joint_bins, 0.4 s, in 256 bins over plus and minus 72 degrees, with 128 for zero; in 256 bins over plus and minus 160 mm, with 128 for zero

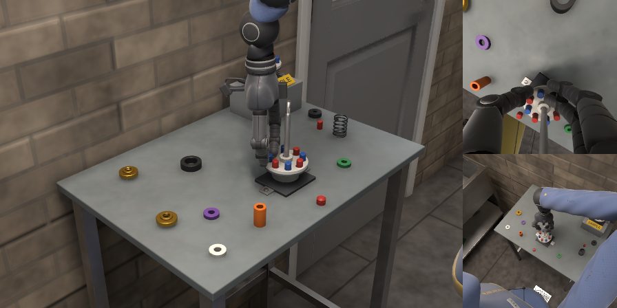R joints 124 10 -123 115 -51 26 -107, 602 77 74, -9 1 -100, 49 -87 -6, 21, tips 0 -23 176, 15 22 178, -15 18 176. Torso joints 592. Camera -57 929 686, 57 -65 -50, -75 -66 -1

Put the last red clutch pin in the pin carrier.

131 130 129 128 126 132 127 58 128 126 128 128 131 128 128 132 129 128
